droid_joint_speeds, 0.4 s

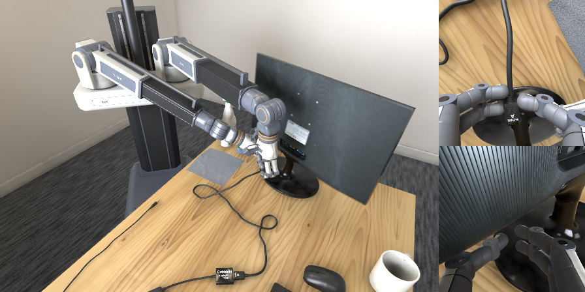R joints -49 72 238 64 -24 17, 524 513 45, 25 86 -45, 96 -29 -1, 9, tips 0 -14 145, 12 12 147, -12 12 147. L joints 21 88 248 -3 -90 -15, 662 419 90, -5 3 -100, -99 -11 5, 11, tips 0 15 129, 12 -12 129, -12 -15 130. Torso joints 596. Camera 1268 141 680, -79 16 -59, 20 98 -1

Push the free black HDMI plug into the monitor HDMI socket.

[0.00, 0.00, 0.000, 0.00, 0.00, 0.00, 0.93, 0.000, 0.000, 0.000, 0.000, 0.000, 0.000, 0.000, 0.000, 0.000, 0.16, 0.10, 0.000, -0.02, -0.15, 0.06, 1.00, 0.000, 0.000, 0.000, 0.000, 0.000, 0.000, 0.000, 0.000, 0.000, 0.000]
